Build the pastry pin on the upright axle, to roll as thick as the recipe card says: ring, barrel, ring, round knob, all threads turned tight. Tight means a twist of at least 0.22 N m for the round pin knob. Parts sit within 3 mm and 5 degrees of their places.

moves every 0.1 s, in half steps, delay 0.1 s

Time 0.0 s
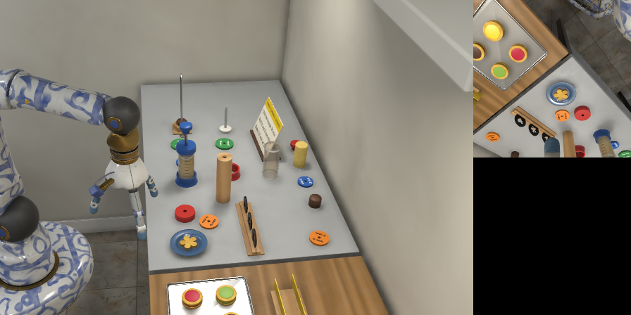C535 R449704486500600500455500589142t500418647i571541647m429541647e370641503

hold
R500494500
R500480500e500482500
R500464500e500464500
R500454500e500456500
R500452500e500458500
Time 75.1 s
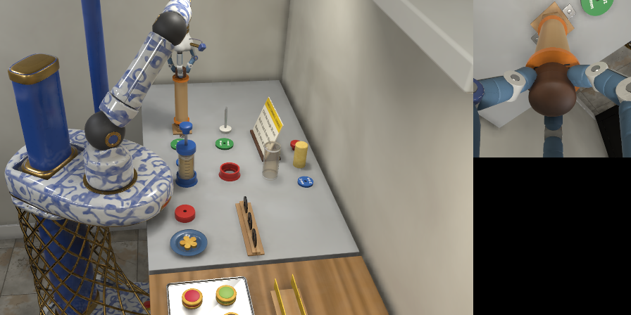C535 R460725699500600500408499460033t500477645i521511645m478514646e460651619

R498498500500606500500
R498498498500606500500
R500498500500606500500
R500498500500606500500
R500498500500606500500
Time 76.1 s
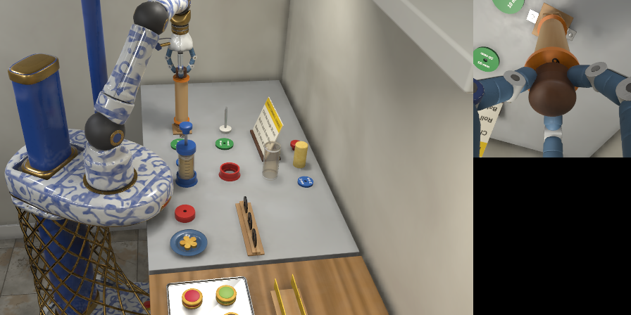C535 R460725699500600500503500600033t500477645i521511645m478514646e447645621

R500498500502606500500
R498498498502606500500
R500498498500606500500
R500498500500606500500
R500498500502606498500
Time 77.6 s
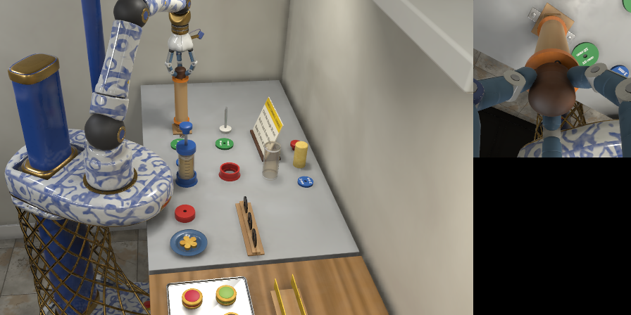C535 R460725699500600500509500400033t500477645i521511646m477513646e433644625

hold
R500498498
R500498498500500500500
hold
Rt500520490i474488485m526483484
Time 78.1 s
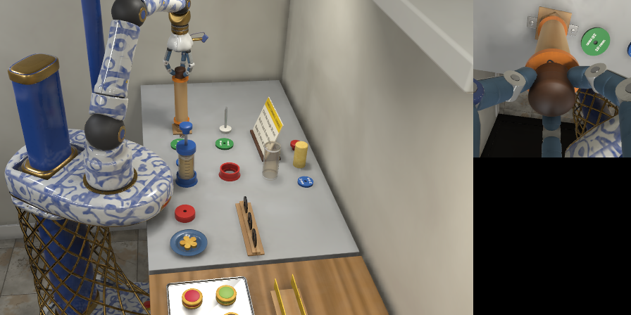C535 R460725699500600500482500402033t500477645i520511646m477513646e431644626

R500498498500498498500t500507497i490496496m510493496
R500498498500492498500t500499500i501500500m500500501
R500498498500470498500t500499500i501500500m499500500
R500498498500444500500t500499500i501501500m499501500
R500500500498418500500t500498500i501501500
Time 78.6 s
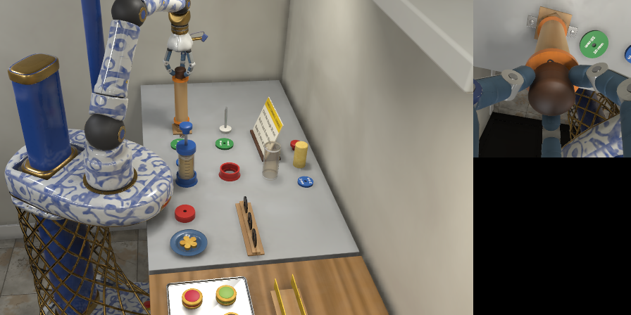C535 R460725699500600500492500400037t500474646i522513646m475513646e432643625

R500500500498400500500i502501500m499502500
R500500500500394500500i501500499
R500498500500392500500i501500499m500500499
R500498498500392500500
R500500500500392502500i501501500
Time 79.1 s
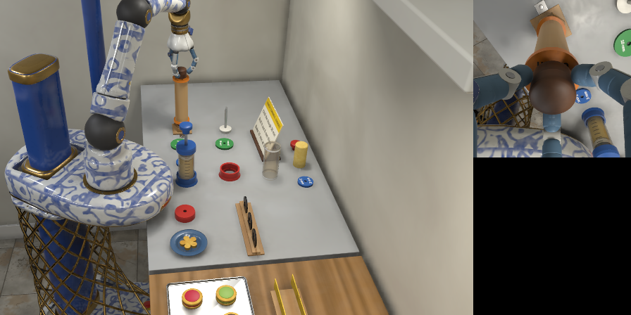C535 R460724699501600500574499432040t500472646i524514646m474515646e436643624

R500500500498392502500t500498501i502501501m499501501
R500500500498394500500t500497501i502501501
R500500500500392500500i502501501
R500500498500392500500
R500500500500392500500t500499500
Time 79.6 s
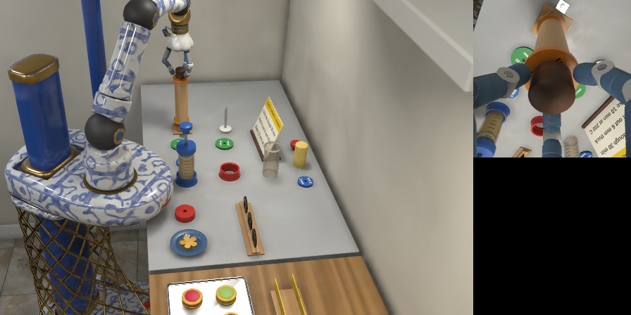C535 R460725699501600500596500528044t500470647i526515646m474515646e441644622

R500500500500394502500
R500498500498392500500
R500498500498392500500
R500500500500394500500
R500500498500394502500
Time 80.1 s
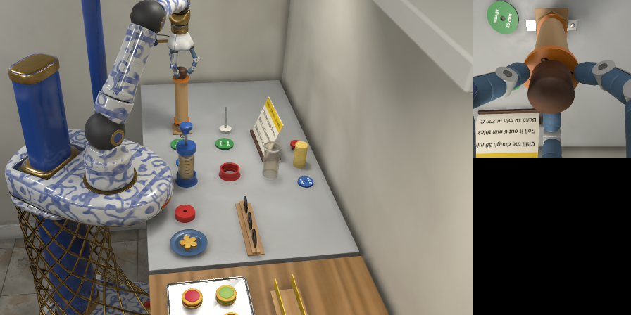C535 R460724699501600500526500596045t500469647i526515647m474515647e446645621

R500500498498392500500
R500500500500392500500
R500500500500392500500
R500500500500392500500
R500498500500392500500
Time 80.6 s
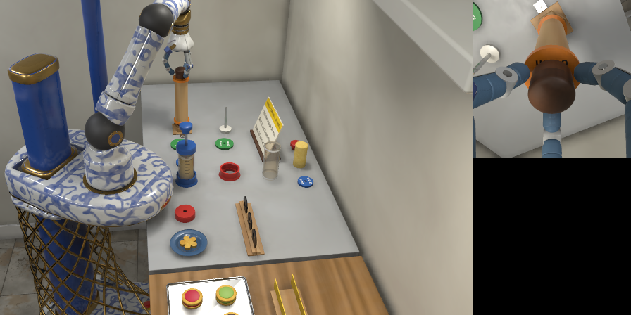C535 R460725699500600500432500573045t500469647i526515647m474515647e452647619

R500500500498394500500
R500500498498394500500
R500500500500392500500
R500498500500392500500
R500500500500392500500
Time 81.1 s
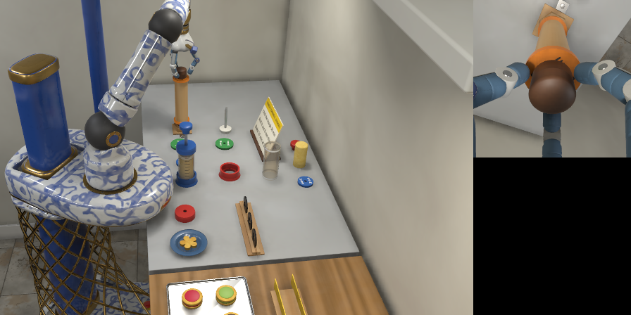C535 R460725699500600500402500480045t500469647i526515647m474515647e458650619

R500500500500392500500
R500500500500392500500
R500500498500394500500
R500500498500400500500
R500500500500438500500
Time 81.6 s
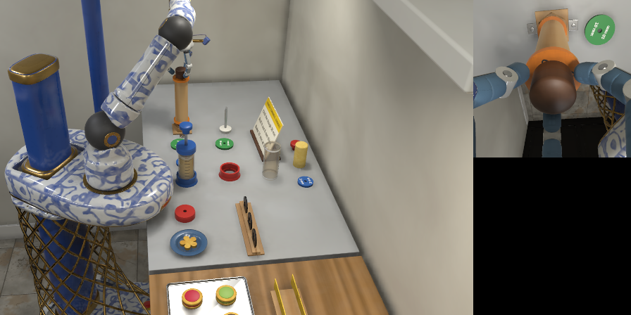C535 R460725699500600500466500406045t500469647i526515647m474515647e465655618

R498498500500478500500
hold
R500500500
Rt500503500i497499500m502499500
R500500500500502500500t500505500i496498500m504498500
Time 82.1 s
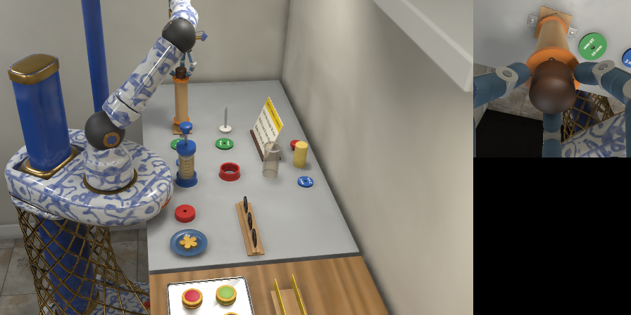C535 R460725699500600500493500400045t500469647i526515647m474515647e467656618

R500500500500506500500i496498500m504498500
R500500500500508500500t500505500i496497500m504498500
R500500500500514500500t500505498i493496497m507496497
R500500500500540500500t500516493i478488489m521488489
R500500500500568500500t500526486i467482478m532481478
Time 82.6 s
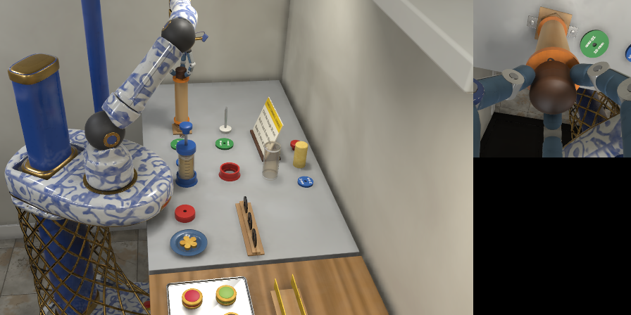C535 R460725699500600500483500402036t500475646i523512647m478514646e466656618

R500498500500588500500
R500498500500600500500i468483478
R500498500500604500500i467483478m531481479
R500498500500606500500t500525487i466483477m532480478
R498498500500606500500t500526486i466482476m532480477
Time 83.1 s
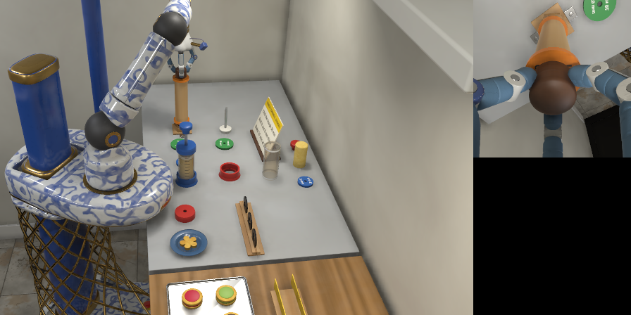C535 R461725699500600500413500451033t500477645i522512646m479513645e461652619

R498498500500606500500
R500498500500606500500
R500498500500606500500
R500498500500606500500
R500498500500606500500
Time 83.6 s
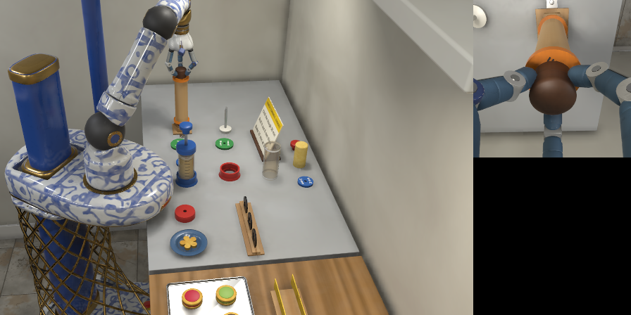C535 R460725699500600500412500547032t500477645i522512646m479513645e454648619

R500500498500606500500i465483476m532479477
R500500498500606500500
R498498500502606500500
R500498500502606500500
R500500500500606500500
